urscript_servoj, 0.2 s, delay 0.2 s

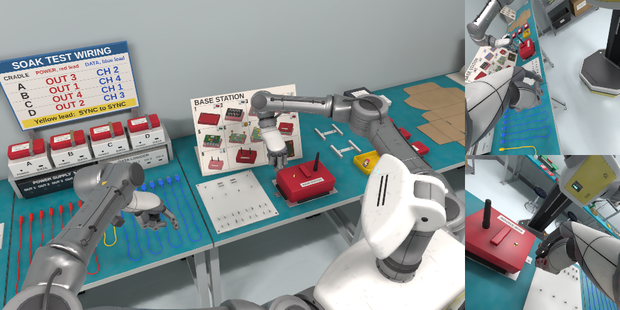R joints 88 45 -78 73 129 -106 -118, 637 -197 117, 1 1 -100, -97 23 -1, 5, tips 17 40 134, 26 62 135, 7 61 135, -12 46 60. L joints 115 91 -104 117 134 -63 -49, 512 322 230, 0 14 -99, -6 99 14, 0, tips 27 -85 102, 31 -119 131, 6 -44 70, -11 -41 63. Torso joints 623. Base. Camera -113 455 998, 65 -40 -65, -54 -84 -1
servoj([1.5315, 0.7841, -1.3615, 1.2660, 2.2492, -1.8462, -2.0637]) # right
rq_move(242) # right
set_thumb([0.017, 0.040, 0.134]) # right
set_index([0.026, 0.062, 0.135]) # right
set_middle([0.007, 0.061, 0.135]) # right
set_ring([-0.012, 0.046, 0.060]) # right
servoj([2.0075, 1.5905, -1.8111, 2.0500, 2.3418, -1.1075, -0.8594]) # left
rq_move(255) # left
set_thumb([0.027, -0.085, 0.102]) # left
set_index([0.031, -0.119, 0.131]) # left
set_middle([0.006, -0.044, 0.070]) # left
set_ring([-0.011, -0.041, 0.063]) # left
set_torso([0.623])
set_base([0.000, 0.000, 0.0000])

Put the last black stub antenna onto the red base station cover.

servoj([1.6391, 0.8737, -1.5958, 1.5339, 2.1428, -1.8884, -2.5601]) # right
rq_move(255) # right
set_thumb([0.018, 0.055, 0.129]) # right
set_index([0.024, 0.055, 0.132]) # right
set_middle([0.006, 0.054, 0.132]) # right
set_ring([-0.011, 0.046, 0.060]) # right
servoj([2.0067, 1.5886, -1.8113, 2.0482, 2.3417, -1.1071, -0.8598]) # left
set_thumb([0.027, -0.085, 0.103]) # left
set_middle([0.006, -0.043, 0.070]) # left
set_ring([-0.010, -0.040, 0.064]) # left
set_base([0.000, 0.000, 0.0004])
